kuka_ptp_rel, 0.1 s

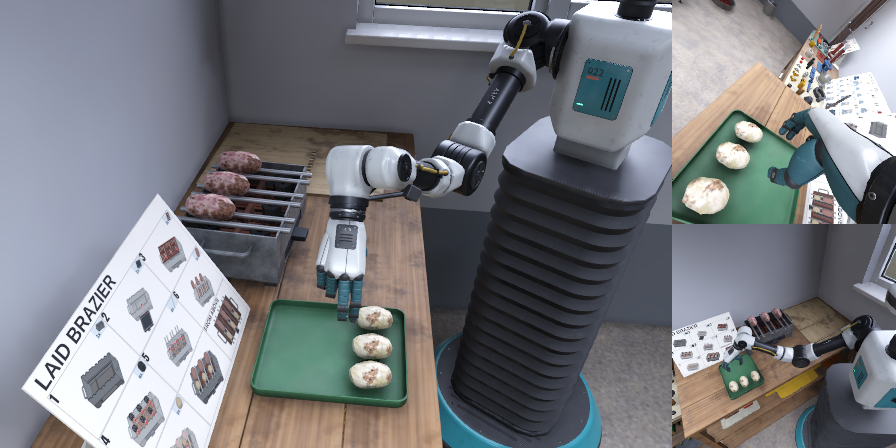R joints 49 0 71 19 -86 -30, 655 -177 950, 1 -1 -100, 84 55 0, 54, tips 15 12 124, 24 82 126, 6 81 125, -10 40 66, -22 39 59. Torso joints 361. Base. Camera 1204 199 1561, -66 -49 -57, -62 79 3

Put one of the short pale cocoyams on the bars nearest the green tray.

PTP_REL {A1 0.32, A2 -2.58, A3 -2.58, A4 -4.05, A5 2.24, A6 -1.93}
GRIP(53.6)
